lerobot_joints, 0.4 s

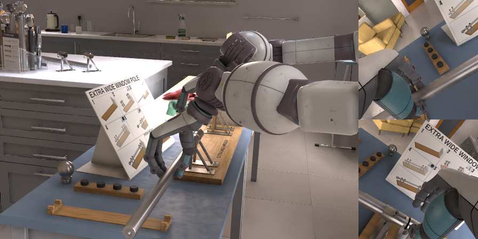R joints 105 32 -80 117 45 -93 80, 688 19 170, -1 0 -100, 100 0 -1, 36, tips 21 30 153, 34 86 155, 9 87 154. L joints 102 72 -84 119 52 -62 57, 687 336 113, -1 0 -100, -100 0 1, 22, tips 21 -37 153, 33 -79 154, 9 -79 154. Torso joints 435. Base. Camera 423 1382 533, 22 -94 -26, -97 -24 3
{"right_j1.pos": 104.6, "right_j2.pos": 31.8, "right_j3.pos": -79.9, "right_j4.pos": 116.9, "right_j5.pos": 45.2, "right_j6.pos": -92.5, "right_j7.pos": 79.9, "right_grip.pos": 30, "right_thumb_x.pos": 21.3, "right_thumb_y.pos": 29.9, "right_thumb_z.pos": 153.0, "right_index_x.pos": 33.8, "right_index_y.pos": 86.3, "right_index_z.pos": 154.7, "right_middle_x.pos": 9.0, "right_middle_y.pos": 86.7, "right_middle_z.pos": 154.3, "left_j1.pos": 102.0, "left_j2.pos": 71.9, "left_j3.pos": -83.9, "left_j4.pos": 119.3, "left_j5.pos": 51.5, "left_j6.pos": -61.8, "left_j7.pos": 56.6, "left_grip.pos": 18, "left_thumb_x.pos": 21.0, "left_thumb_y.pos": -36.8, "left_thumb_z.pos": 152.6, "left_index_x.pos": 33.2, "left_index_y.pos": -78.9, "left_index_z.pos": 154.1, "left_middle_x.pos": 8.8, "left_middle_y.pos": -78.8, "left_middle_z.pos": 154.4, "t1.pos": 435.3, "forward.pos": 0.0, "left.pos": 0.0, "turn_left.pos": 0.0}

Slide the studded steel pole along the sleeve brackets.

{"right_j1.pos": 104.6, "right_j2.pos": 31.8, "right_j3.pos": -79.9, "right_j4.pos": 117.0, "right_j5.pos": 45.2, "right_j6.pos": -92.6, "right_j7.pos": 79.9, "right_grip.pos": 30, "right_thumb_x.pos": 21.4, "right_thumb_y.pos": 30.0, "right_thumb_z.pos": 153.0, "right_index_x.pos": 33.8, "right_index_y.pos": 86.6, "right_index_z.pos": 154.7, "right_middle_x.pos": 9.0, "right_middle_y.pos": 86.2, "right_middle_z.pos": 154.3, "left_j1.pos": 101.8, "left_j2.pos": 71.1, "left_j3.pos": -83.6, "left_j4.pos": 119.8, "left_j5.pos": 50.9, "left_j6.pos": -62.8, "left_j7.pos": 57.7, "left_grip.pos": 6, "left_thumb_x.pos": 22.9, "left_thumb_y.pos": -60.7, "left_thumb_z.pos": 144.7, "left_index_x.pos": 32.4, "left_index_y.pos": -68.2, "left_index_z.pos": 150.5, "left_middle_x.pos": 8.2, "left_middle_y.pos": -66.9, "left_middle_z.pos": 149.5, "t1.pos": 435.4, "forward.pos": 0.0, "left.pos": -0.1, "turn_left.pos": 0.0}
